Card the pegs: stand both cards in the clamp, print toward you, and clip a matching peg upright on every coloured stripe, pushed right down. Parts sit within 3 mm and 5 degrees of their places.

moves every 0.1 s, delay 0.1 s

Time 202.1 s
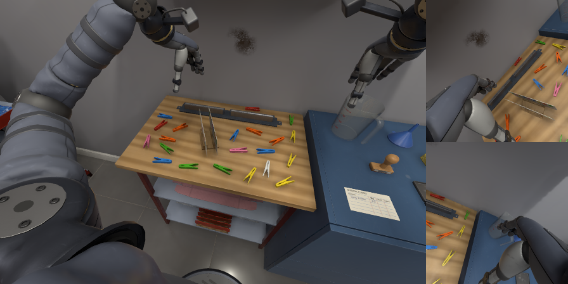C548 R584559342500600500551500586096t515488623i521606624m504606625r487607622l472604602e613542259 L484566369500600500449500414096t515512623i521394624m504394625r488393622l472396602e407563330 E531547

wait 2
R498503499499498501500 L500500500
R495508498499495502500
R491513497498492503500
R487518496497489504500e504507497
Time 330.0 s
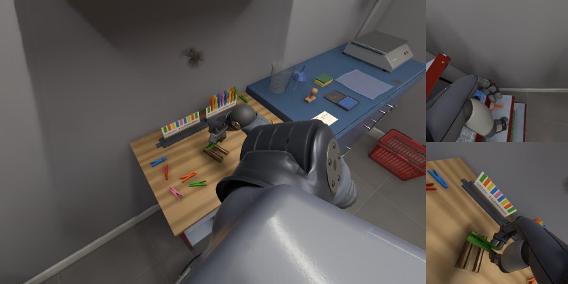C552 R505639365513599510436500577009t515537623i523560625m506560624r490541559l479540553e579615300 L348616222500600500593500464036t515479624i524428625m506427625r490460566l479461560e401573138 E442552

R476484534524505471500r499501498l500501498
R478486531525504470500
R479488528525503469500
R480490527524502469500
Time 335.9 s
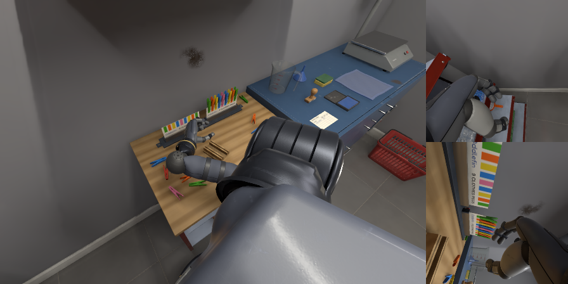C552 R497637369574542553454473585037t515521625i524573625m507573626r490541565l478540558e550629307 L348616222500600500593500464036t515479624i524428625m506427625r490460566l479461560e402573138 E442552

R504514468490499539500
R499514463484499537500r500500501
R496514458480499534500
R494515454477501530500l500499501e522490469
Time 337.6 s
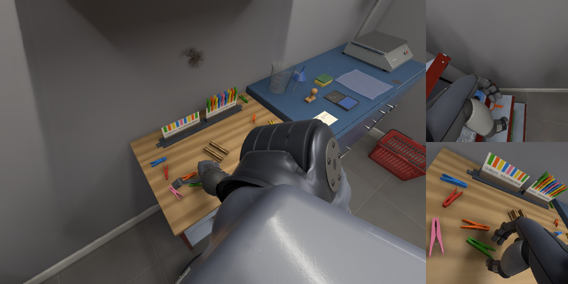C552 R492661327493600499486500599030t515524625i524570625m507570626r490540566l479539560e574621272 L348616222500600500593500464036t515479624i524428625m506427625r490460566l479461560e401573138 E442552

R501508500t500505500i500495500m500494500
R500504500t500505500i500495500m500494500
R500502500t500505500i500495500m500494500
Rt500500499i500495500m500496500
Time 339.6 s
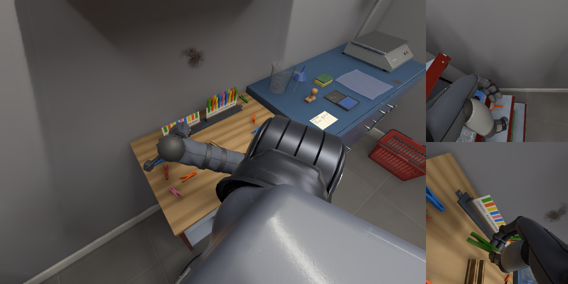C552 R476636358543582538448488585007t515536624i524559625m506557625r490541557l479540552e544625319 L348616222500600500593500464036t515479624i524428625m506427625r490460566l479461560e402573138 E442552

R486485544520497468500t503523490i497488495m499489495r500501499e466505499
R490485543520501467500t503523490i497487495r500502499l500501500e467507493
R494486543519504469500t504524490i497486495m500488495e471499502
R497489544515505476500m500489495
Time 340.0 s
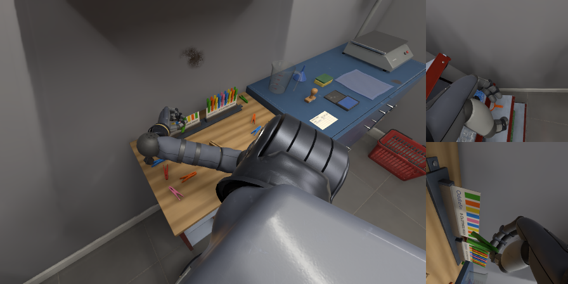C552 R471627378572537558440492580004t514538623i523558625m506556624r490542556l478541551e528625322 L348616222500600500593500464036t515479624i524428625m506427625r490460566l479461560e402573138 E442552

R499494544510505484500
R502502534505503492500
R503507521
R503505509
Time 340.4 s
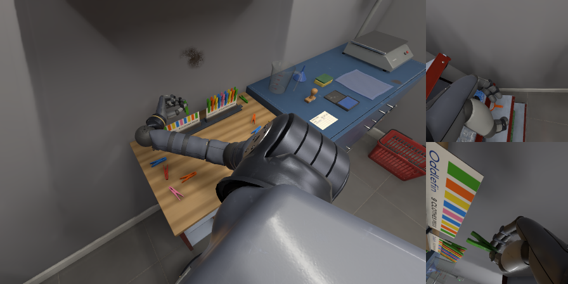C552 R471623396583507555445495583004t515538623i522558625m507556625r490543556l478542551e521621328 L348616222500600500593500464036t515479624i524428625m506427625r490460566l479461560e402573138 E442552

R501501502t502516494i499490496m499493497
Rt502515495m499494497
hold
R500501500i499491496
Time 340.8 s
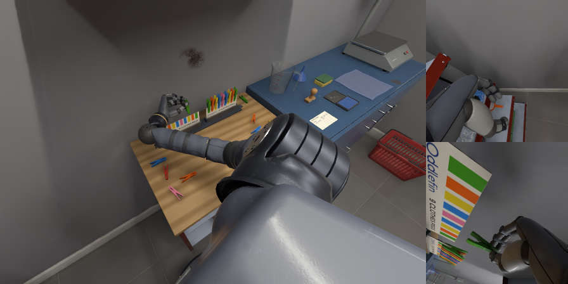C552 R472624399583507556444495583005t515537623i523558625m507556625r490543556l478542551e521621329 L348616222500600500593500464036t515479624i524428625m506427625r490460566l479461560e401573138 E442552

hold
hold
R500501500
R500501500
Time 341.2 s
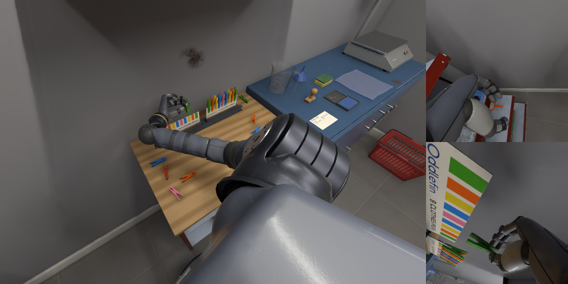C552 R472625398583507556444495583007t514535624i524557624m507557625r490543556l478542551e521621329 L348616222500600500593500464036t515479624i524428625m506427625r490460566l479461560e401573138 E442552

Rt503518493i498492497m499492496
hold
hold
hold
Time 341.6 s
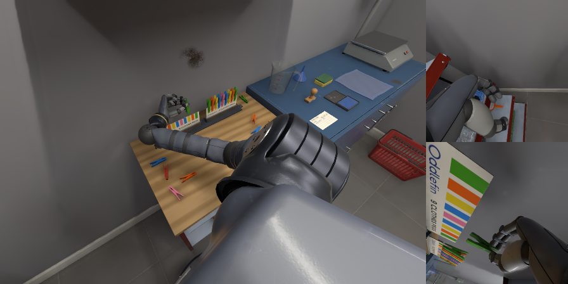C552 R472625398583507556444495583007t514536624i523558625m507557625r490543556l478542551e521621328 L348616222500600500593500464036t515479624i524428625m506427625r490460566l479461560e401573138 E442552

hold
R507502503500500498500
R514504506500500496500
R517506509
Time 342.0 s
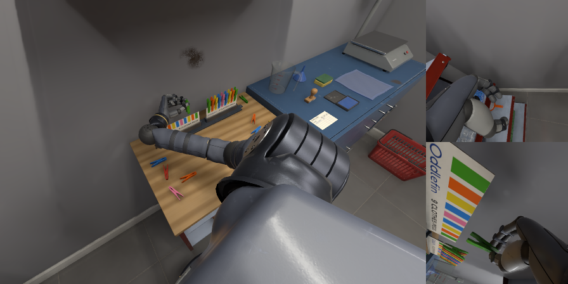C552 R473625399583506556444495583006t514536624i523558625m507557625r490543556l478542551e522621329 L348616222500600500593500464036t515479624i524428625m506427625r490460566l479461560e402573138 E442552

R517507510
R512509508
R507511505
R503512501
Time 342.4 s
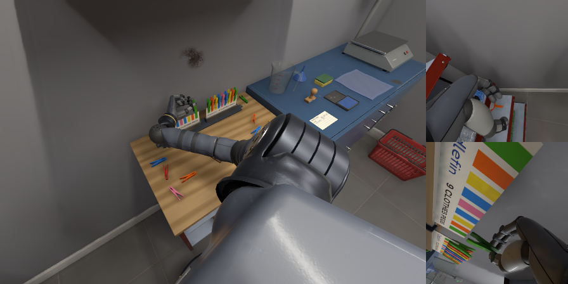C552 R479628403583504556444497583006t514536624i523558625m507557625r490543556l478542551e527621329 L348616222500600500593500464036t515479624i524428625m506427625r490460566l479461560e401573138 E442552

R500511500
R499509500
R500506500
hold
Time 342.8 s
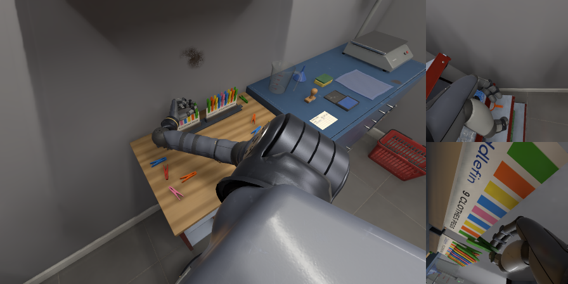C552 R480633403583504556444497583006t514536624i523558625m507557625r490543556l478542551e527621328 L348616222500600500593500464036t515479624i524428625m506427625r490460566l479461560e402573138 E442552

hold
hold
hold
R501500499t503514495i499492497m499493497
R501500498t503511497i499494498m499495498
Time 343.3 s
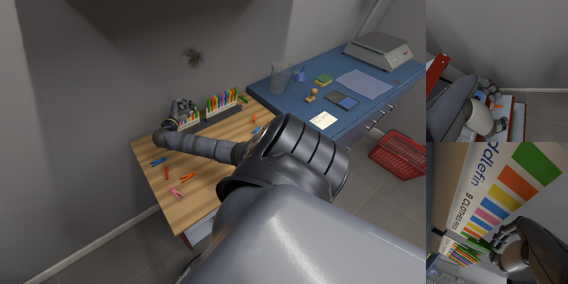C552 R480634403583504556444497583006t514536624i523558625m507557625r490543556l478542551e527621328 L348616222500600500593500464036t515479624i524428625m506427625r490460566l479461560e401573138 E442552

R501501499t502509497i500495498m499496498
R500502500t502508498i499495499m500497499
R500503500t501508498i499495499
R500503500i499496499
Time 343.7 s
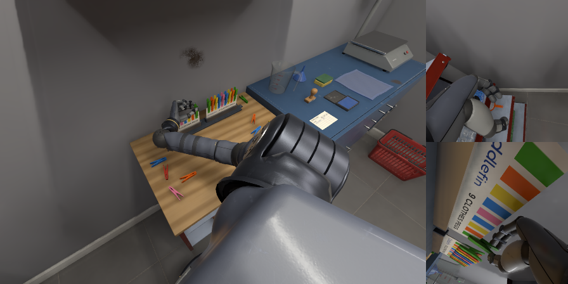C552 R480635403583504556444497583012t516532625i524560625m506559626r490543556l478542551e527622328 L348616222500600500593500464036t515479624i524428625m506427625r490460566l479461560e401573138 E442552

Rt500509498m500496498r500500501
hold
Ri500497499r500499501l501499501
Rr500499501
Rt500507498i500497499m499496498
Rt500502500i500499500m500499500r500501500l500501500
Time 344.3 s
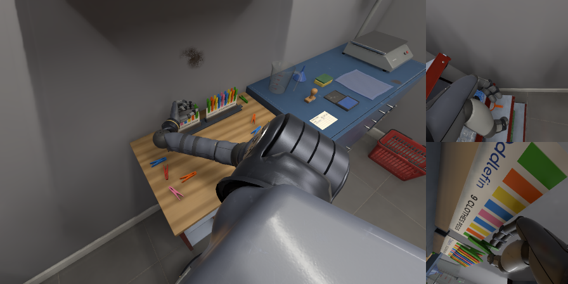C552 R480635403583504556444497583014t515531625i524560626m507560626r490542557l478541552e527622328 L348616222500600500593500464036t515479624i524428625m506427625r490460566l479461560e401573138 E442552

R500499500t500499500i499500500m500501500r500501499
Rt500498500i499502500m500502500
Rt500497500i500503500m500503500
Rt500496500i500505500m500504500
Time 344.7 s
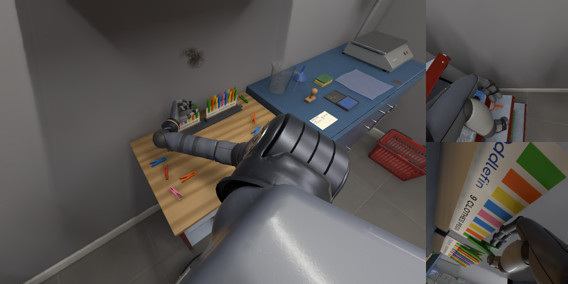C552 R480635403583504556444497583018t515529625i523561626m507562626r490543557l478542552e527622328 L348616222500600500593500464036t515479624i524428625m506427625r490460566l479461560e401573138 E442552

R499498499t500490499i500511500m500511499r500500503l500499501
R491493494t500492499r500498506l501498505
R486487487t500495499r500499504l500499503
R496479476m500502500r500497504l501498504
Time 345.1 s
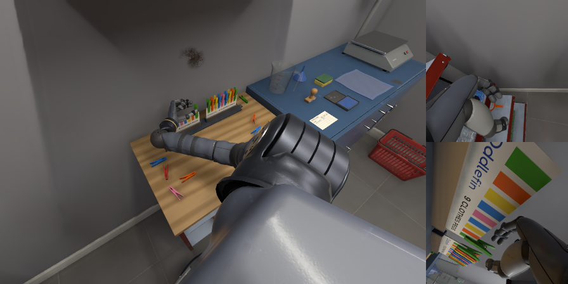C552 R477633401583504556444497583037t515521625i523572626m507572626r490542561l478540555e526622328 L348616222500600500593500464036t515479624i524428625m506427625r490460566l479461560e401573138 E442552

R513474471500501502500r500498504l501498503
R534478484500508511500
R548486503501516520500l500500502e518504492
R551494517503521526500r500501501e509505491
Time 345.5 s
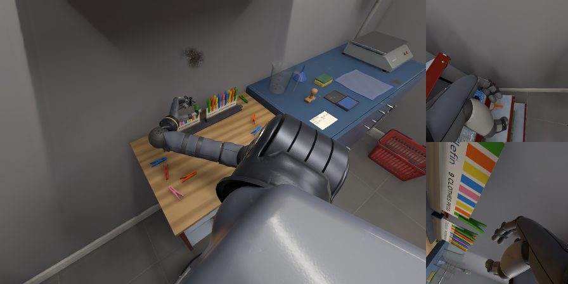C552 R486624393586514550451490587038t515520624i523573626m507573626r490540565l479538558e532623326 L348616223500600500593500464036t515479624i524428625m506427625r490460566l479461560e401573139 E442552

R548500524505523529500e500505493
R544501525506524530500t500501500l500500501e489507491
R543501522508526529500e485505494
R541501518509527528500
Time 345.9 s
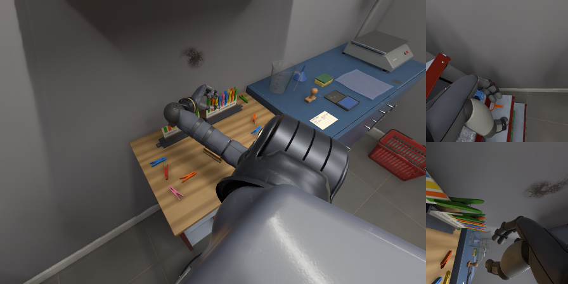C552 R507624401584550522493471595038t515521624i523573626m507573626r490540566l479539559e532625322 L348616222500600500593500464036t515479624i524428625m506427625r490460566l479461560e402573138 E442552

R539500517511528527500e479499501
R537501515512529526500e474499501
R534503511512529524500e475496505
R532504509513530523500e471494506
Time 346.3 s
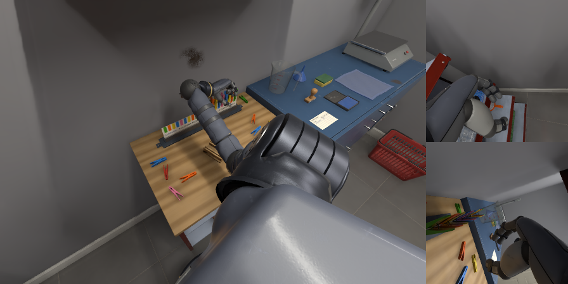C552 R523626407562578500546464581037t515521624i523573626m507573626r490541566l478539560e523625322 L348616222500600500593500464036t515479624i524428625m506427625r490460566l479461560e401573138 E442552

R532505507513531522500e474491509
R531508505513532520500e474488511
R530511504513533519500e477486513
R528517503513533518500
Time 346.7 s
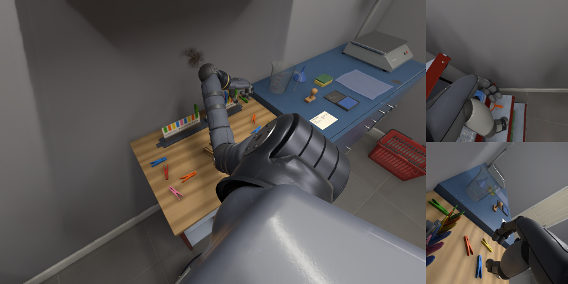C552 R536630409531595495587473542037t515521624i523573626m507573626r490541566l478539560e512621326 L348616222500600500593500464036t515479624i524428625m506427625r490460566l479461560e401573138 E442552

R527521502512534516500
R527530501511534515500
R527538501510532513500
R523544503506521508500
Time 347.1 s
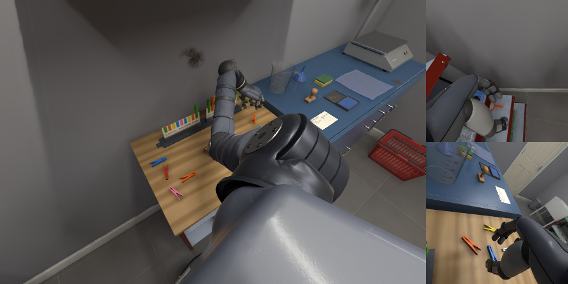C552 R547642410506600503599494490037t515521624i523573626m507573626r490541566l478539560e509616333 L348616222500600500593500464036t515479624i524428625m506427625r490460566l479461560e402573138 E442552

R518544504503509503500
R510535503
R504522501
R501510500500500500500
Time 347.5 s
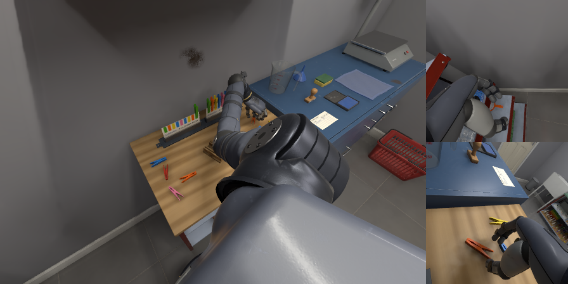C552 R553659411502600507597500476037t515521624i523573626m507573626r490541566l478539560e512615334 L348616222500600500593500464036t515479624i524428625m506427625r490460566l479461560e401573138 E442552

R500503500
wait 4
R500499500
hold
R500499500
hold
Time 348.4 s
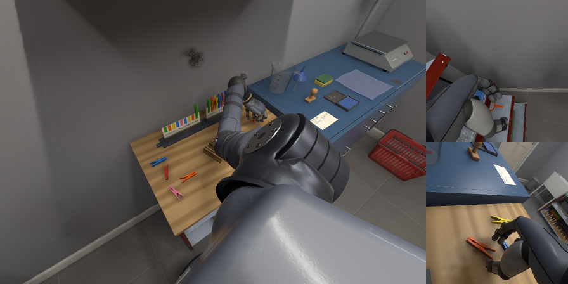C552 R553660412502600507597500476037t515521624i523573626m507573626r490541566l478539560e513615335 L348616222500600500593500464036t515479624i524428625m506427625r490460566l479461560e401573138 E442552

hold
R500507500500501500500t500504500i500495500m500495500
R500513500t500505500i500494500m500494500
R500512499i500494500m500494500
R500508500t500504500i500494500m500494500
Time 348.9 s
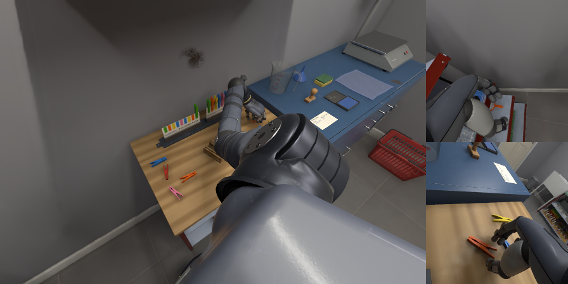C552 R553663412502600506597500475030t515524624i523569626m507570626r490541566l478539560e513615335 L348616222500600500593500464036t515479624i524428625m506427625r490460566l479461560e401573138 E442552

R500505500t500504500i500494500m500494500
Rt500504500i500494500m500494500
Rt500504500i500493500m500494500
Rt500504500i500494500m500494500
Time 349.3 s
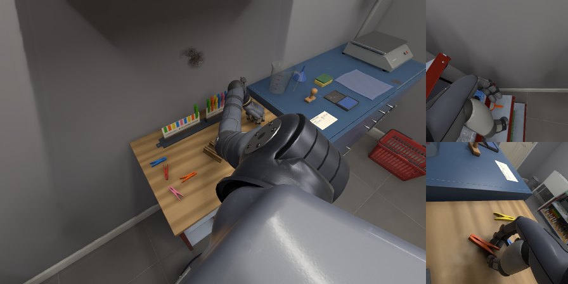C552 R553665412502600507597500475019t515529624i523562626m507563626r490541566l478539560e514615335 L348616222500600500593500464036t515479624i524428625m506427625r490460566l479461560e401573138 E442552

Rt499500500i500497500m500499500
Rt501511497i499495498m499496498r500500499l500501499
Rt502522493i498491496m499491495r500500497l501500497
R500499499t503529489i498487494m499488493
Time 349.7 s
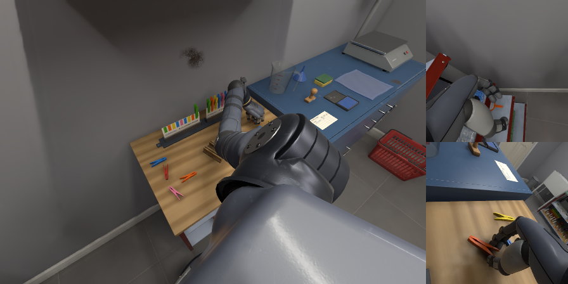C552 R553665412502600507597500475015t515529625i524558626m507560626r490541566l478539559e514615335 L348616222500600500593500464036t515479624i524428625m506427625r490460566l479461560e401573138 E442552

R501486497t503527490m499488494r500500497l501501497
R502471493i498486495m499488495r500500497l501501497
R502459482500499499500t504518493i497488495m499490496
R502452472499496498500t504514495i497489496m500492497r500500497l500500498
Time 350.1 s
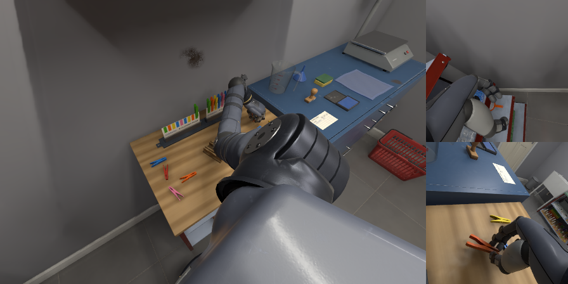C552 R554659410502600507597500475005t514536623i524556625m506556624r490541562l479540556e512616333 L348616222500600500593500464036t515479624i524428625m506427625r490460566l479461560e401573138 E442552

R504449478497484493500t504517493i497489495l500500498
R504449492494472487500t504521492i498487495m500491496r500501497l500500498
R497455502491467482500t504523490m499490495l500501498
R488461507490466480500t504524490i497485494m499489495r499501498
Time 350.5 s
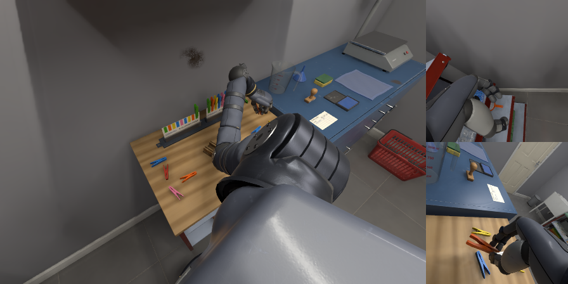C552 R555637402511599504599489498006t515535623i523556625m507556624r491541559l479540553e513622326 L348616223500600500593500464036t515479624i524428625m506427625r490460566l479461560e402573139 E442552

R479467506490466479500r499501498
R471472503489467479500e517509488
R465477500489469478500t505523491r500501499l500501499e517509488
R461482498489470476500
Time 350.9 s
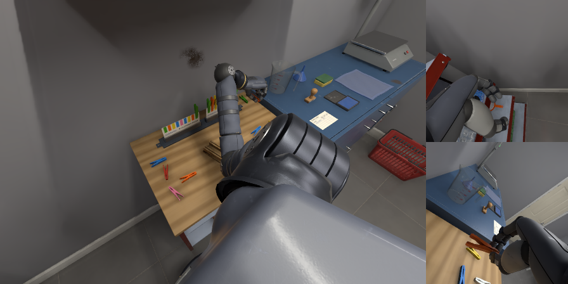C552 R548622404540592502579464549004t514536623i523555625m507555624r490542556l479541552e519626321 L348616222500600500593500464036t515479624i524428625m506427625r490460566l479461560e401573138 E442552

R456488495488471475500
R453492491488472475500
R451497487488474474500
R449501485489475473500
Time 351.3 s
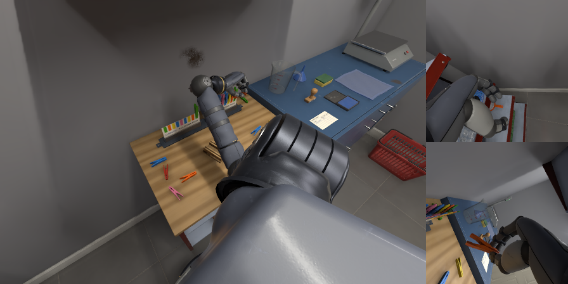C552 R530614402569571511533455583004t514536623i523555625m507555624r490542556l478542551e525629315 L348616222500600500593500464036t515479624i524428625m506427625r490460566l479461560e401573138 E442552

R447505483490476473500e509503492
R445508481490477473500e506502494
R444511480491479473500
R443514480492480473500
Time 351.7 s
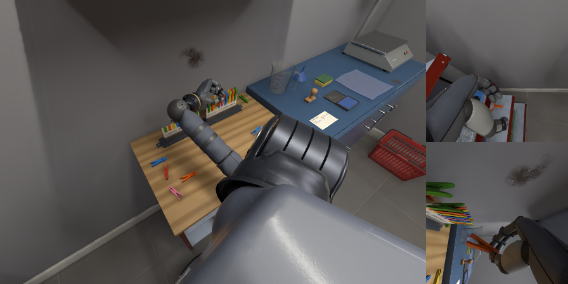C552 R507615395585542531483466592004t514536623i523555625m507555624r490542556l478542551e528630312 L348616222500600500593500464036t515479624i524428625m506427625r490460566l479461560e401573138 E442552

R441516482493481474500
R440517487494484476500
R446513500496490484500
R455508513498495493500
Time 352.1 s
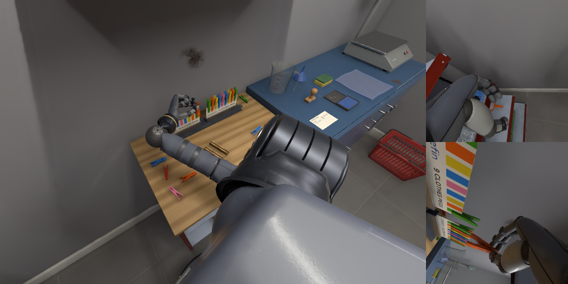C552 R481620388584511552449490585004t514536623i523555625m507555624r490542556l478542551e523631310 L348616222500600500593500464036t515479624i524428625m506427625r490460566l479461560e401573138 E442552

R472508518
R489509516
R499506510
Rt505516494i499488495m499493497r500501499
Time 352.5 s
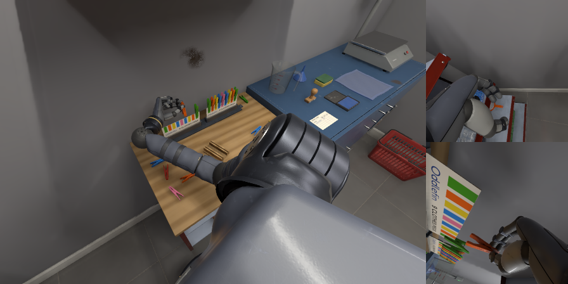C552 R468624394583507556444495583004t514536623i523555625m507555624r490542556l478542551e513628313 L348616222500600500593500464036t515479624i524428625m506427625r490460566l479461560e402573138 E442552

Rt505515495i499489496m499494497
hold
Rt504517494
hold
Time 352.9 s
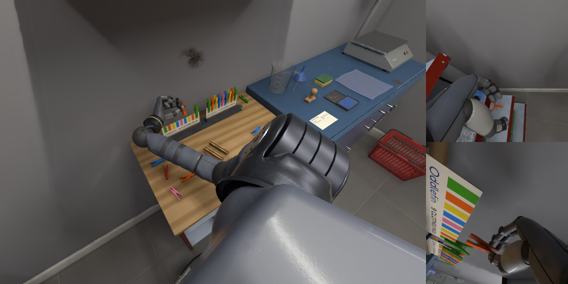C552 R468625395583507556444495583007t516534624i524556626m506556625r490543555l478542551e512628314 L348616222500600500593500464036t515479624i524428625m506427625r490460566l479461560e401573138 E442552

R501500501
R507502504500500499500
R512504507500500498500
R516506509
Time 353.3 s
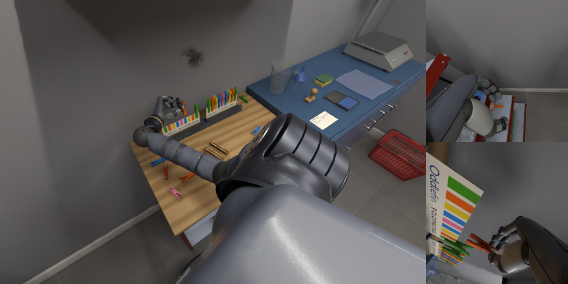C552 R469625396583507556444495583007t516534624i524556626m506556625r490543555l478542551e513628314 L348616222500600500593500464036t515479624i524428625m506427625r490460566l479461560e402573138 E442552

R516507510
R512509508
R507511505
R502512502
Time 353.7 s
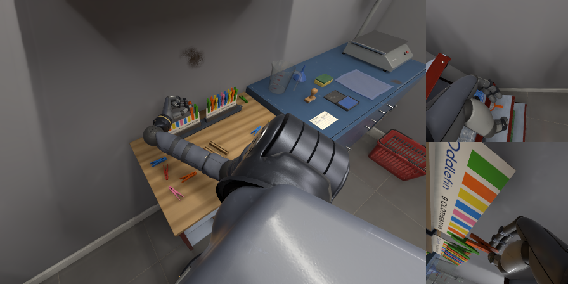C552 R475628400583506556444496583007t516534624i524556626m506556625r490543555l478542551e518628315 L348616222500600500593500464036t515479624i524428625m506427625r490460566l479461560e401573138 E442552

R500511500
R500509499
R500506499
R500503500
